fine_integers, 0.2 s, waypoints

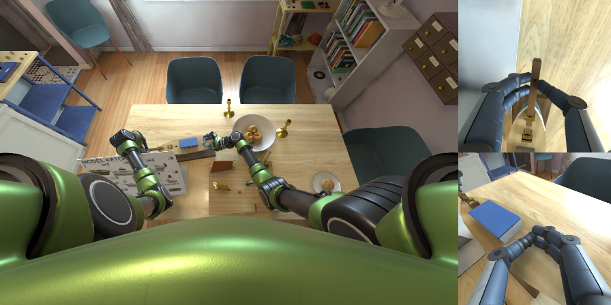R 554 148 903, 55 66 -51, 77 -64 0, 0, tips 0 -4 145, 12 5 146, -12 5 146. L 486 505 888, -7 1 -100, 98 20 -6, 6, tips 0 11 145, 12 -12 146, -12 -12 146. Base. Head 0 66. Camera 93 3 1732, 41 0 -91, 0 -100 0
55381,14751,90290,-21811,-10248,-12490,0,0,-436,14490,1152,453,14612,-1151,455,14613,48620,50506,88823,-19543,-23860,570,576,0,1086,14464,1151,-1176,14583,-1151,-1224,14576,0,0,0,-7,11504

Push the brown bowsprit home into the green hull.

55393,14732,90283,-21806,-10242,-12490,0,0,-281,14437,1151,371,14511,-1152,308,14572,48816,48889,88707,-19529,-23937,632,0,0,-1798,12692,1151,1465,13145,-1151,1490,13103,2,-15,1,-9,11503
